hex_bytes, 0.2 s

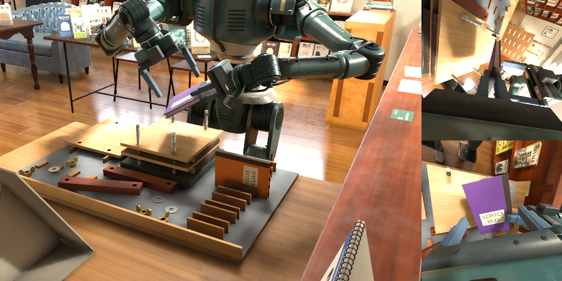R -84 343 1117, 50 86 -4, 86 -51 -9, 110. L -27 366 1075, -77 47 43, -50 -87 5, 13. Base. Camera 603, 1 42 91, 100 -2 0

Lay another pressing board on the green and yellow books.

8008008008008008000008048017FE800800800FFF90D80B807
